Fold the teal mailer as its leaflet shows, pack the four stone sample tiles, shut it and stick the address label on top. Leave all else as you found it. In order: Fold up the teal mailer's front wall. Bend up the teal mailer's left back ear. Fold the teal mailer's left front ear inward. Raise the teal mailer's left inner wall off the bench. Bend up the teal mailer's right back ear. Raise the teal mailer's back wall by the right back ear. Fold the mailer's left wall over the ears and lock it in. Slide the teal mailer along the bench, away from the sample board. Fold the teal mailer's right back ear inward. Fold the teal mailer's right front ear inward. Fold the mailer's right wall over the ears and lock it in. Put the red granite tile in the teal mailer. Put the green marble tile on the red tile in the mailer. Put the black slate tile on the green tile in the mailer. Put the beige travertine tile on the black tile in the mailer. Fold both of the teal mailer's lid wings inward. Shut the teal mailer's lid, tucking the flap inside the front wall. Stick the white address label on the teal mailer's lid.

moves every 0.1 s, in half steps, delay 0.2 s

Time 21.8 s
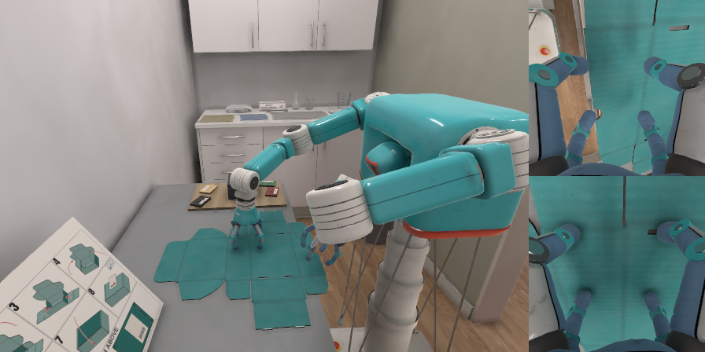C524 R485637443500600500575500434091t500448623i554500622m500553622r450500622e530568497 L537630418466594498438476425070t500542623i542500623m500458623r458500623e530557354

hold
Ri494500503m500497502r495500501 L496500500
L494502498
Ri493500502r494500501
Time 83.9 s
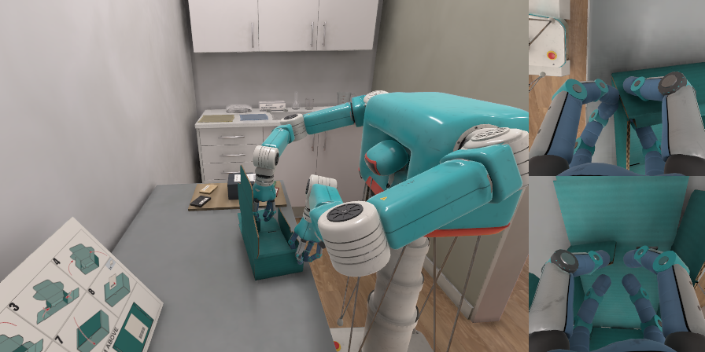C524 R498621456493600498583504444022t500482623i518500623m500517623r482500623e528560523 L526629411481598491446482418011t500518620i506500615m500493616r484500619e535563344

R519466408482498490500t500506500i495500500m500494500r506500500 Lt500485492i488500492m500514492r521500488
R522478400478500490500i494500500m500494500r506500500 Lm500514491
R520490400474500492500t500505500i494500500m500494500r506500500 Lt500484491i487500491m500515490r521500486
R520500400474500494500t500506499i494500499m500493499r506500499 Lt500482489i484500488m500517487r524500483
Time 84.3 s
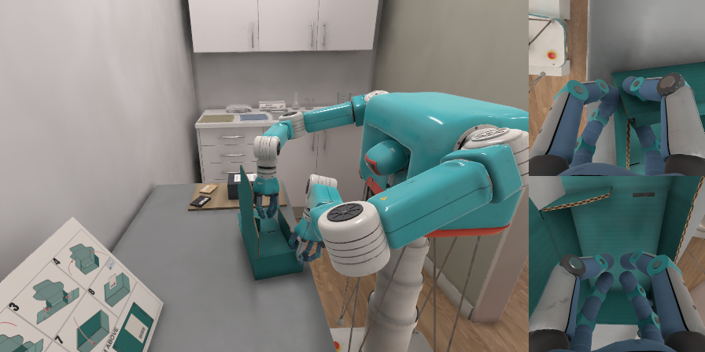C524 R502612439500599486583493445009t500489624i512500623m500511624r488500624e527560512 L526629411481598491446482418010t500517620i505500616m500493617r485500620e534563344

R518506400472500496500t500506499i494500499m500494499r506500499 Lt500481489m500518487r525500483
R518508400472500496500t500502499i497500498m500496498r503500498
R517506402472498496500t500505497i492500496m500492495r508500496
R515504432480498498500t500505497m500492496r508500496
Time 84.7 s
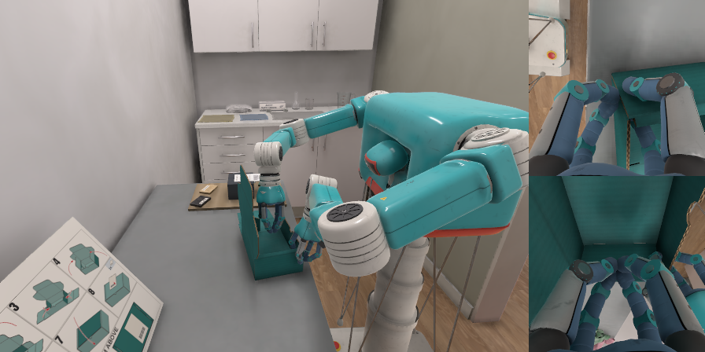C524 R506613416505594467582478448001t500493624i508500624m500507625r492500624e529565500 L526629411481598491446482418010t500517620i505500616m500493617r485500620e535563344

R508500472
R502498496
hold
hold
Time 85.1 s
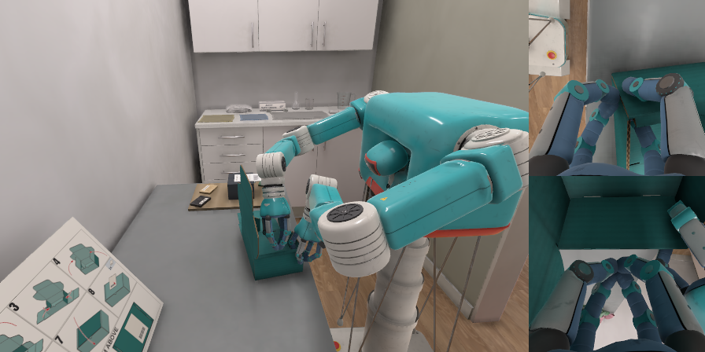C524 R508614404507590457582471452000t500493623i508500623m500506624r492500624e531568495 L526629411481598491446482418010t500516620i505500616m500493617r485500620e535563344

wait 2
R500498502
hold
Rm500493496
hold
Rt500504498
R502502500i493500497 Lt500484491i487500491m500515490r521501486
R500514496500496500500 Lt500487493i490500494m500511493r517501490
R500522494500492500500 Lt500490495i493500496m500508495r514501492
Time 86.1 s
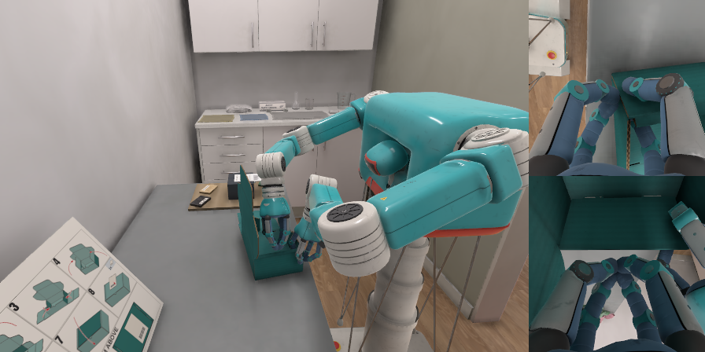C524 R508614405507590457582471452000t500493623i508500624m500506624r492500624e531568495 L526629411481598491446482418010t500516620i505500616m500493617r485500620e535563344

R500520494r507500496 Lt500491495i495500497m500506496r512501493
R502516498 Lt500492496i497500498m500505497r510501494
R502518500t500507496i491500495m500489494r510500494 Lt500492496i498500499m500504498r509501495
R500524502t500511494i485500491m500483490r516500490 Lm500504498r508501495
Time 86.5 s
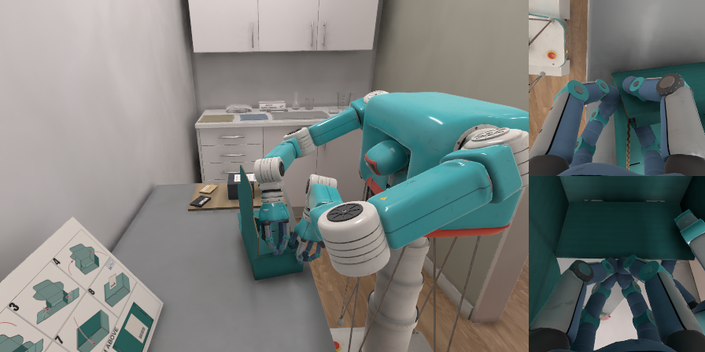C524 R508618404508590457584470455000t500493623i507500623m500506624r492500624e531569493 L526629411480598491446482418011t500517621i505500616m500493617r485500620e535563344

R500530502t500512493i483500490m500481488r518500489 Lt500493497i498500500m500503499r508501496
R500532504r519500489 Lt500491496i497500499m500505498r508501496
R498534508m500481488 Li498500500r507501497
R498538508r518500489 Li497500499r507501497
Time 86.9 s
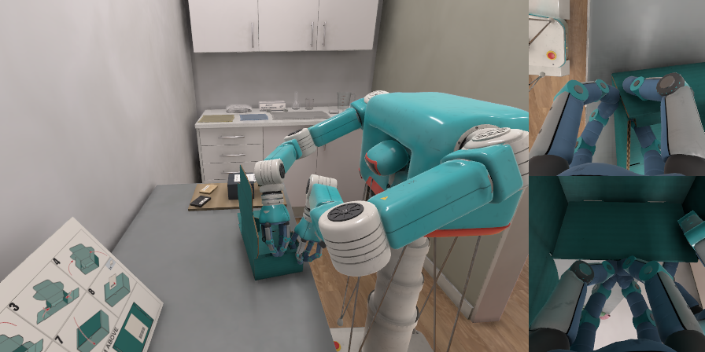C524 R508619403508589456584470455000t500495623i505500622m500506624r493500623e532570493 L526629411480598491446482418012t500517621i505500616m500492618r486500619e534563344

Lr507501497
Lt500491496r507502497
Lr507502497
Lr507502496
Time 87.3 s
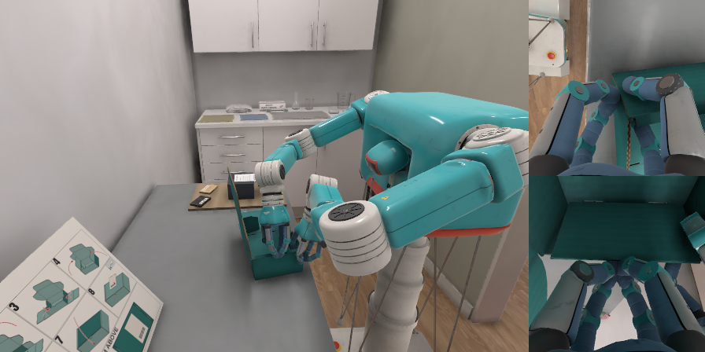C524 R508619403508589456584470455000t500495622i505500622m500506624r493500624e532570492 L526629411480598491446481418011t500517621i505500617m500492618r486500620e534563344

Lr507502497
Lr507502497
R498528510t500510495i485500491m500482489r517500490 Lr507502497
R498504514504500498500t500500498i496500496m500494494r506500494 Lt500490496r507502497
R498480526506500500500t500486501i513500500m500511499r489500499e490482520 Lr507502497
R495464544510500502500t500479501i521500501m500521500r480500500 Lm500506498r507502497
